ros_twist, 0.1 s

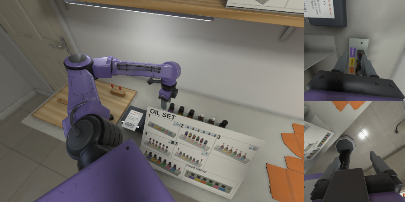R 310 -279 1242, 0 0 -100, 0 -100 0, 94. L 418 363 1000, 1 0 -100, 92 39 1, 42. Base. Head 53 50. Camera 96 62 1537, 39 51 -77, 80 -60 0

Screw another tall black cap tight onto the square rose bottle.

right_twist: {linear: {x: 0.000, y: 0.000, z: 0.000}, angular: {x: 0.00, y: 0.00, z: 0.00}}
right_gripper: {position: 0.094}
left_twist: {linear: {x: -0.108, y: 0.122, z: 0.007}, angular: {x: -0.08, y: 0.03, z: 1.80}}
left_gripper: {position: 0.042}
cmd_vel: {linear: {x: 0.000, y: 0.000}, angular: {z: 0.00}}
head: {pan: 0.00, tilt: 0.00}
